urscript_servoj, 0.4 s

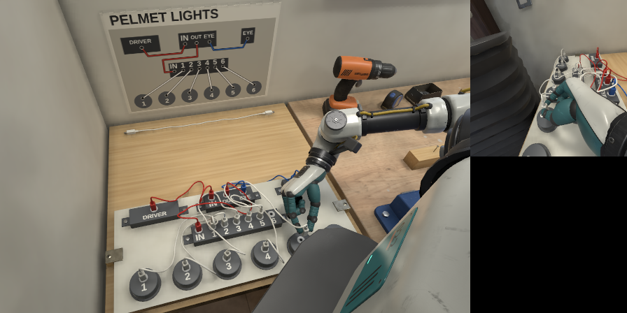R joints -32 70 125 121 -58 -30, 173 -206 91, -58 49 -65, 62 78 4, 1, tips 15 36 124, 16 59 126, 7 44 66, -10 42 59, -21 41 53. Torso joints 455. Base. Camera 112 157 677, 40 -54 -74, -78 -63 4
servoj([-0.5627, 1.2297, 2.1732, 2.1080, -1.0149, -0.5293])
rq_move(254)
set_thumb([0.015, 0.036, 0.124])
set_index([0.016, 0.059, 0.126])
set_middle([0.007, 0.044, 0.066])
set_ring([-0.010, 0.042, 0.059])
set_little([-0.021, 0.041, 0.053])
set_torso([0.455])
set_base([0.000, 0.000, 0.0000])

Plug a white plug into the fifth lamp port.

servoj([-0.5196, 1.0784, 2.1200, 1.9940, -1.1358, -0.4971])
rq_move(255)
set_thumb([0.015, 0.042, 0.123])
set_index([0.017, 0.052, 0.124])
set_middle([0.007, 0.045, 0.066])
set_ring([-0.010, 0.042, 0.058])
set_little([-0.021, 0.041, 0.052])
